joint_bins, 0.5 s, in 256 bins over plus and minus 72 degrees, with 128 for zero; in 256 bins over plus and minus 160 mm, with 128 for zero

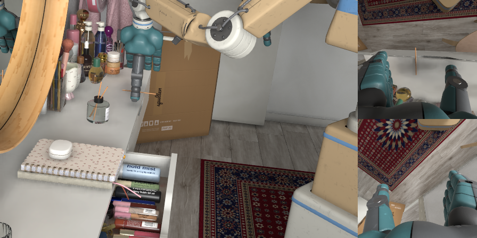R joints 50 12 48 14 -96 -84, 661 -242 93, 0 0 -100, 0 100 0, 156, tips 0 -96 181, 43 93 184, 14 93 184, -14 93 184, -43 93 184. L joints 29 26 70 35 -90 -45, 605 348 59, 16 -17 -97, -68 70 -24, 156, tips 0 94 182, 43 -91 186, 14 -91 186, -14 -91 186, -43 -91 186. Torso joints 681. Camera -623 1373 605, 66 -65 -39, -67 -74 11

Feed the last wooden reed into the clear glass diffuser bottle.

128 128 128 128 128 128 255 128 128 128 128 128 128 128 128 128 128 128 128 128 128 128 122 124 140 116 128 125 223 128 114 128 128 141 128 128 142 128 128 142 128 128 142 128 128
